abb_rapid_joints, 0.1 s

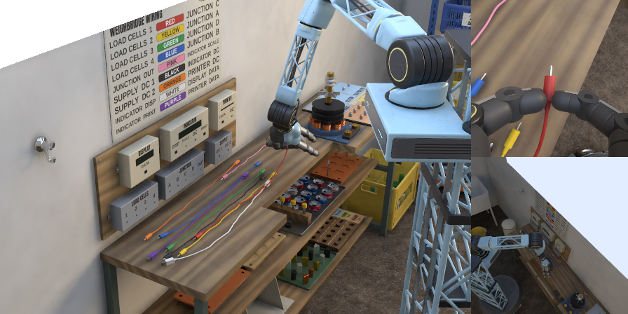R joints 69 73 20 110 51 -55 65, 360 -583 898, -13 -63 -77, -99 10 9, 5, tips 0 -16 159, 30 98 175, 0 12 161, -30 108 170. Torso joints 801. Base. Camera 537 1766 2041, 1 -89 -45, -100 -1 1
MoveAbsJ [69.0,73.0,19.9,109.8,50.5,-54.7,65.2], vmax, fine, tool0;
g_MoveTo 4.6;
Set_thumb [0.0,-15.6,159.1];
Set_index [30.3,98.3,175.3];
Set_middle [0.0,12.2,160.8];
Set_ring [-30.3,107.8,170.4];
Set_torso [800.9];
Set_base [0.0,0.0,0.0];

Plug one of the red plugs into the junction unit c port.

MoveAbsJ [67.7,73.0,19.9,110.7,49.6,-55.3,65.0], vmax, fine, tool0;
g_MoveTo 0.0;
Set_thumb [0.0,0.0,148.6];
Set_index [30.3,98.0,175.5];
Set_middle [0.0,-10.4,146.1];
Set_ring [-30.3,108.1,170.5];
Set_base [-0.1,0.0,0.0];
